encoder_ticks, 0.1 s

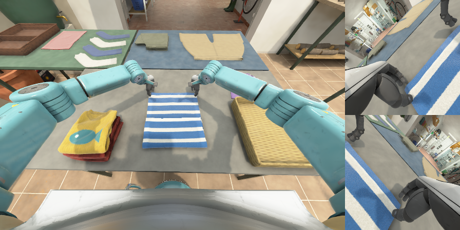R joints 74 23 -77 68 45 -58 43, 648 -131 838, -4 -1 -100, 99 14 -4, 35, tips 15 22 125, 21 72 125, 4 72 125. L joints 79 23 -86 69 50 -55 48, 646 129 838, -5 1 -100, -99 14 5, 35, tips 15 -22 124, 21 -72 125, 4 -72 125. Torso joints 287. Base. Head 0 56. Camera 147 0 1329, 56 0 -83, 0 -100 0
2891,2309,1172,2826,2563,1391,2543,35,15,22,125,21,72,125,4,72,125,2947,2314,1071,2828,2614,1426,2591,35,15,-22,124,21,-72,125,4,-72,125,287,0,0,2048,2049,2686

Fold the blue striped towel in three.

2884,2291,1171,2788,2563,1409,2531,35,15,22,125,21,72,126,5,72,125,2936,2297,1071,2791,2614,1442,2580,35,15,-22,124,21,-72,125,5,-72,126,287,0,0,2048,2050,2685
